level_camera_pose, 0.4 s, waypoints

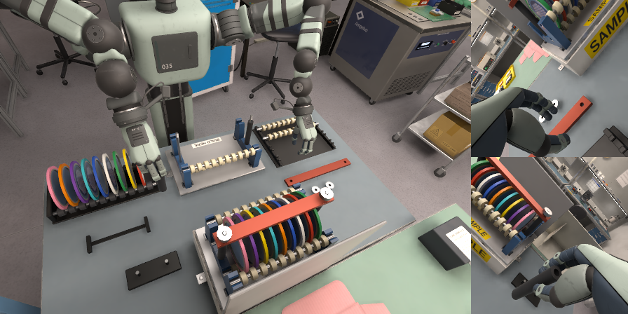R -134 462 328, 9 100 1, 40 -3 -92, 12, tips 13 27 104, 20 52 106, 5 51 105, -8 35 47. L 269 617 560, 0 100 0, -41 0 91, 31, tips 13 -17 104, 20 -61 105, 5 -61 105, -8 -34 55. Base. Camera 734, 7 77 63, 100 -9 0
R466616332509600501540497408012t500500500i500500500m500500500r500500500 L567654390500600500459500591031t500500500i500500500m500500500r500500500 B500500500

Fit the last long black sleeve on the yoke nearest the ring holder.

R466616331509600502540498408000t501513496i499493498m500493497r500501499 L567654389499600500459500591032m500499500 B485505500
